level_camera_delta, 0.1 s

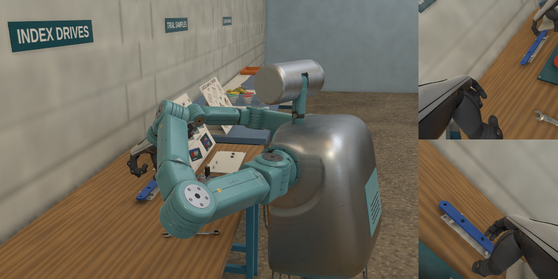R -161 544 1485, 1 100 -1, -97 1 22, 59, tips 15 10 125, 24 84 126, 6 84 125. L -180 428 1053, 1 100 0, 88 -1 -48, 27, tips 16 -17 106, 16 -76 108, 6 -43 74. Base. Camera 632, -1 29 96, 100 2 0

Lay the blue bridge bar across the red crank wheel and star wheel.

R450513491500500501501t500499500m500501500 L500500500500500500501t500500500i500499500m500500500 B500500500
